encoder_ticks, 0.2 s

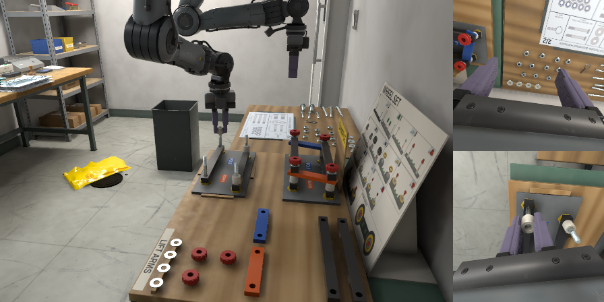R joints -8 5 -82 85 36 -77 121, 71 80 892, 0 0 -100, 96 27 0, 20. L joints -24 0 2 125 2 -102 -5, 292 262 1049, 0 0 -100, 0 100 0, 94. Torso joints 696. Base. Camera 298 -998 1267, -17 91 -38, 98 19 -1
1951,2106,1111,3018,2461,1174,3426,20,1778,2043,2073,3473,2076,893,1995,94,696,0,0,2048

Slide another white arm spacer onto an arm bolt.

1930,2090,1149,2967,2431,1222,3422,11,1778,2043,2073,3473,2076,893,1995,94,696,0,0,2048
